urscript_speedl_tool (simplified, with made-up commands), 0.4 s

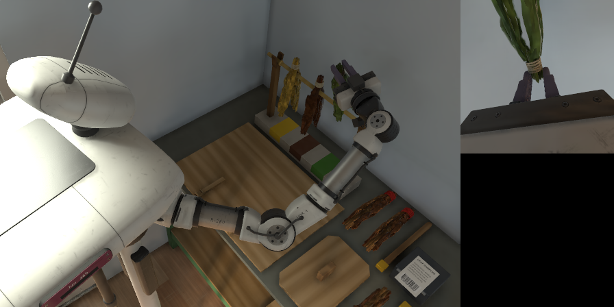R 312 759 946, -32 -3 95, -90 33 -29, 21. Base. Camera 1289, 2 77 64, 100 -2 0

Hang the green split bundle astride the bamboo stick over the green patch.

speedl(in_tool([0.166, -0.069, 0.037, -0.04, 0.15, 0.44]), a=5)
rq_move(224)
set_base([0.000, 0.000, 0.000])
